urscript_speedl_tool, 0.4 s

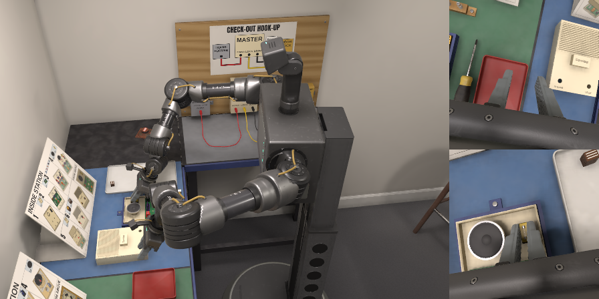R -375 1344 1334, -53 85 -7, -13 0 99, 11. L -278 1228 967, -47 88 -6, -13 0 99, 36. Base. Camera 1382, 0 63 78, 100 0 0

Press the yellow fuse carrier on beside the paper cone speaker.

speedl(in_tool([-0.011, -0.001, 0.018, 0.00, 0.00, 0.00]), a=5) # right
rq_move(255) # right
speedl(in_tool([0.000, 0.000, 0.000, 0.00, 0.00, 0.00]), a=5) # left
rq_move(172) # left
set_base([0.000, 0.000, 0.000])
